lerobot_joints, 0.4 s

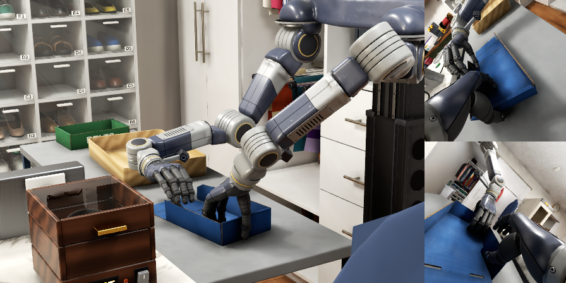R joints 1 46 -12 37 90 -83 -97, 566 40 912, 0 69 -72, 0 72 69, 57, tips 16 10 125, 21 82 125, 4 82 125, -13 82 121, -28 85 109. L joints 37 98 -132 79 -24 34 101, 501 154 877, -1 4 -100, -23 97 4, 61, tips 15 -8 124, 21 -84 125, 4 -85 125, -13 -86 122, -27 -88 109. Torso joints 606. Base. Camera 1221 1448 1466, -45 -86 -25, -88 47 -2
{"right_j1.pos": 1.4, "right_j2.pos": 46.0, "right_j3.pos": -11.7, "right_j4.pos": 36.6, "right_j5.pos": 90.4, "right_j6.pos": -83.0, "right_j7.pos": -97.1, "right_grip.pos": 60, "right_thumb_x.pos": 15.8, "right_thumb_y.pos": 9.6, "right_thumb_z.pos": 125.0, "right_index_x.pos": 21.0, "right_index_y.pos": 82.1, "right_index_z.pos": 125.4, "right_middle_x.pos": 4.0, "right_middle_y.pos": 81.8, "right_middle_z.pos": 125.3, "right_ring_x.pos": -12.6, "right_ring_y.pos": 82.4, "right_ring_z.pos": 121.5, "right_little_x.pos": -27.7, "right_little_y.pos": 84.9, "right_little_z.pos": 109.0, "left_j1.pos": 36.6, "left_j2.pos": 98.1, "left_j3.pos": -132.2, "left_j4.pos": 79.1, "left_j5.pos": -24.1, "left_j6.pos": 33.7, "left_j7.pos": 100.5, "left_grip.pos": 64, "left_thumb_x.pos": 15.1, "left_thumb_y.pos": -8.4, "left_thumb_z.pos": 124.3, "left_index_x.pos": 21.2, "left_index_y.pos": -83.8, "left_index_z.pos": 125.1, "left_middle_x.pos": 3.9, "left_middle_y.pos": -85.0, "left_middle_z.pos": 124.8, "left_ring_x.pos": -12.9, "left_ring_y.pos": -85.9, "left_ring_z.pos": 121.9, "left_little_x.pos": -27.4, "left_little_y.pos": -87.9, "left_little_z.pos": 109.0, "t1.pos": 606.1, "forward.pos": 0.0, "left.pos": 0.0, "turn_left.pos": 0.0}

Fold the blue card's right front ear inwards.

{"right_j1.pos": 6.6, "right_j2.pos": 51.0, "right_j3.pos": -14.3, "right_j4.pos": 35.7, "right_j5.pos": 86.9, "right_j6.pos": -93.9, "right_j7.pos": -95.1, "right_grip.pos": 52, "right_thumb_x.pos": 14.9, "right_thumb_y.pos": 13.6, "right_thumb_z.pos": 124.1, "right_index_x.pos": 21.0, "right_index_y.pos": 78.0, "right_index_z.pos": 125.4, "right_middle_x.pos": 4.0, "right_middle_y.pos": 78.8, "right_middle_z.pos": 125.3, "right_ring_x.pos": -12.6, "right_ring_y.pos": 79.4, "right_ring_z.pos": 121.5, "right_little_x.pos": -27.7, "right_little_y.pos": 81.9, "right_little_z.pos": 109.0, "left_j1.pos": 34.6, "left_j2.pos": 97.7, "left_j3.pos": -134.1, "left_j4.pos": 78.1, "left_j5.pos": -24.9, "left_j6.pos": 32.8, "left_j7.pos": 101.8, "left_grip.pos": 73, "left_thumb_x.pos": 15.1, "left_thumb_y.pos": -8.0, "left_thumb_z.pos": 124.3, "left_index_x.pos": 19.2, "left_index_y.pos": -94.8, "left_index_z.pos": 124.9, "left_middle_x.pos": 4.1, "left_middle_y.pos": -90.7, "left_middle_z.pos": 126.2, "left_ring_x.pos": -12.9, "left_ring_y.pos": -86.1, "left_ring_z.pos": 121.9, "left_little_x.pos": -27.7, "left_little_y.pos": -87.2, "left_little_z.pos": 109.1, "t1.pos": 605.1, "forward.pos": 0.0, "left.pos": 0.0, "turn_left.pos": 0.0}
